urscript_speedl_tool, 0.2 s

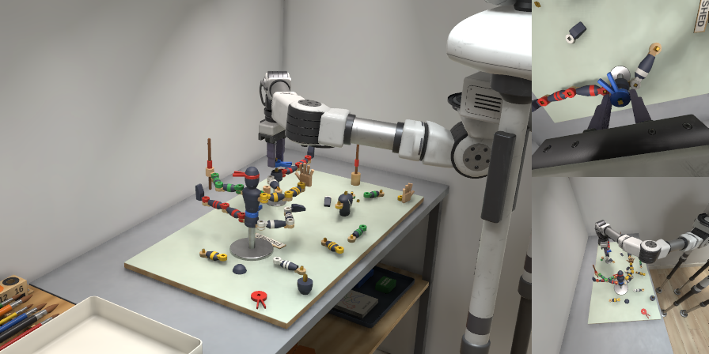R 36 718 1844, 0 100 0, -55 0 -84, 33. Base. Camera 866, 0 38 92, 100 -1 0

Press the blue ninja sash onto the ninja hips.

speedl(in_tool([0.012, 0.002, 0.030, 0.00, 0.00, 0.00]), a=5)
rq_move(255)
set_base([0.000, 0.000, 0.00])
